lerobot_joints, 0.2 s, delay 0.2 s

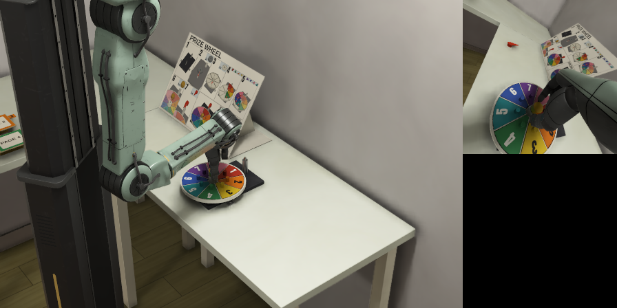R joints -65 -11 106 30 -72 -55, 136 372 78, 0 0 -100, -44 90 0, 21, tips 20 28 149, 20 85 150, 8 52 89, -13 48 80. Torso joints 811. Base. Camera 735 -1331 1367, -25 79 -56, 95 30 0
{"j1.pos": -64.6, "j2.pos": -11.5, "j3.pos": 105.8, "j4.pos": 29.9, "j5.pos": -71.6, "j6.pos": -55.3, "grip.pos": 18, "thumb_x.pos": 19.9, "thumb_y.pos": 28.0, "thumb_z.pos": 148.9, "index_x.pos": 20.1, "index_y.pos": 84.8, "index_z.pos": 149.9, "middle_x.pos": 7.5, "middle_y.pos": 51.9, "middle_z.pos": 88.8, "ring_x.pos": -13.3, "ring_y.pos": 48.2, "ring_z.pos": 79.8, "t1.pos": 811.0, "forward.pos": 0.0, "left.pos": 0.0, "turn_left.pos": 0.0}

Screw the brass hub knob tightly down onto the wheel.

{"j1.pos": -64.6, "j2.pos": -11.5, "j3.pos": 105.7, "j4.pos": 29.9, "j5.pos": -71.6, "j6.pos": -55.3, "grip.pos": 9, "thumb_x.pos": 18.9, "thumb_y.pos": 35.9, "thumb_z.pos": 149.0, "index_x.pos": 20.3, "index_y.pos": 77.5, "index_z.pos": 150.0, "middle_x.pos": 7.4, "middle_y.pos": 52.1, "middle_z.pos": 89.2, "ring_x.pos": -13.3, "ring_y.pos": 48.1, "ring_z.pos": 79.9, "t1.pos": 811.0, "forward.pos": 0.3, "left.pos": 0.0, "turn_left.pos": 0.0}
